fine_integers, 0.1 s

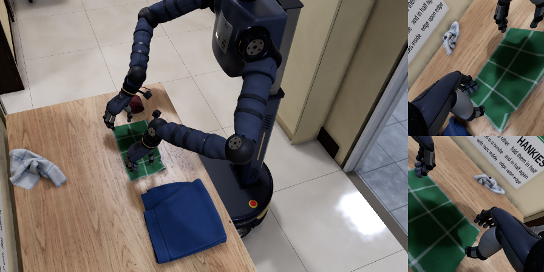R 533 -3 840, 0 4 -100, 93 37 2, 62, tips 15 8 124, 21 85 125, 4 85 125, -13 86 122, -27 87 109. L 488 228 844, -19 6 -98, -94 29 20, 40, tips 15 -19 124, 21 -74 126, 4 -75 125, -13 -75 121, -28 -77 109. Base. Camera 628 1166 2046, -25 -62 -74, -95 31 6
53276,-281,83953,-17517,-25863,-482,6199,1493,835,12419,2129,8525,12525,386,8544,12537,-1257,8591,12195,-2730,8748,10928,48804,22836,84427,17867,-24225,-2445,4019,1496,-1936,12436,2107,-7446,12552,380,-7463,12547,-1257,-7488,12125,-2755,-7717,10913,0,0,0

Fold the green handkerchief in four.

52847,65,83538,-18653,-25101,0,6201,1477,864,12458,2125,8480,12553,389,8549,12496,-1255,8602,12193,-2725,8767,10923,49831,24087,84113,18848,-23336,-2537,4074,1513,-1965,12436,2110,-7470,12580,364,-7412,12591,-1232,-7425,12182,-2750,-7734,10912,-2,2,0
